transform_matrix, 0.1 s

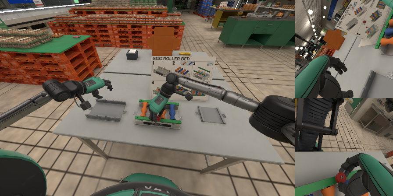R 414 -1 78, 0 -1 -100, -74 67 -1, 19, tips 13 30 124, 25 65 125, 6 63 124, -10 40 61, -21 40 55. L 476 299 172, 41 7 -91, -80 51 -32, 49, tips 15 -15 124, 24 -78 125, 6 -79 125, -10 -41 66, -21 -39 60. Base. Camera 112 11 540, 69 10 -72, 13 -99 -1
right matrix: -0.669 -0.743 0.002 0.414 -0.743 0.669 -0.013 -0.001 0.008 -0.010 -1.000 0.078; gripper: 0.019; thumb: 0.013 0.030 0.124; index: 0.025 0.065 0.125; middle: 0.006 0.063 0.124; ring: -0.010 0.040 0.061; little: -0.021 0.040 0.055
left matrix: -0.440 -0.799 0.410 0.476 -0.858 0.508 0.071 0.299 -0.265 -0.320 -0.909 0.172; gripper: 0.049; thumb: 0.015 -0.015 0.124; index: 0.024 -0.078 0.125; middle: 0.006 -0.079 0.125; ring: -0.010 -0.041 0.066; little: -0.021 -0.039 0.060
base: 0.000 0.000 0.000

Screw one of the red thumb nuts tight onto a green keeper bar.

right matrix: -0.937 -0.351 -0.005 0.413 -0.350 0.937 -0.012 -0.002 0.009 -0.010 -1.000 0.078; gripper: 0.004; thumb: 0.020 0.061 0.111; index: 0.022 0.049 0.119; middle: 0.006 0.049 0.118; ring: -0.010 0.040 0.059; little: -0.021 0.040 0.054
left matrix: -0.439 -0.799 0.410 0.476 -0.858 0.508 0.072 0.299 -0.266 -0.320 -0.909 0.173; index: 0.024 -0.077 0.125; little: -0.021 -0.039 0.059
